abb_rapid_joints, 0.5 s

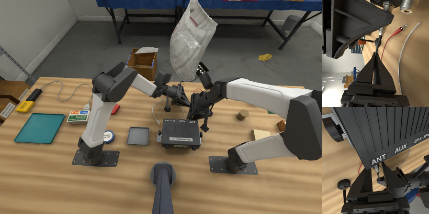R joints 25 -10 132 39 71 30, 251 -124 55, 12 42 -90, 1 90 43, 28. L joints 38 39 107 -24 33 67, 330 -124 54, -16 -94 -29, -3 29 -96, 4. Camera -88 4 634, 57 3 -82, 5 -100 0
T_ROB_R: MoveAbsJ [25.3,-9.5,132.4,39.3,70.7,30.3], vmax, fine, tool0;
T_ROB_R: g_MoveTo 28.2;
T_ROB_L: MoveAbsJ [38.3,39.1,107.3,-24.3,32.5,66.7], vmax, fine, tool0;
T_ROB_L: g_MoveTo 4.2;

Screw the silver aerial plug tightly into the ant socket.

T_ROB_R: MoveAbsJ [27.0,-8.8,130.8,41.2,73.7,31.1], vmax, fine, tool0;
T_ROB_R: g_MoveTo 13.4;
T_ROB_L: g_MoveTo 1.8;
